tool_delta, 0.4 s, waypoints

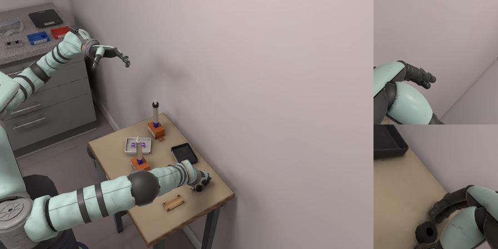R 102 1068 747, 0 100 0, 78 0 62, 40, tips 13 13 104, 20 65 105, 5 66 105. L -211 589 865, 26 4 -96, -97 3 -26, 81, tips 13 10 103, 18 -89 104, 3 -89 105. Base. Camera 1905, 3 70 72, 100 -5 0

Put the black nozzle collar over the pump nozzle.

R499500504500500500501t500500500i500499500m500499500 L500500500500500500500 B500500500
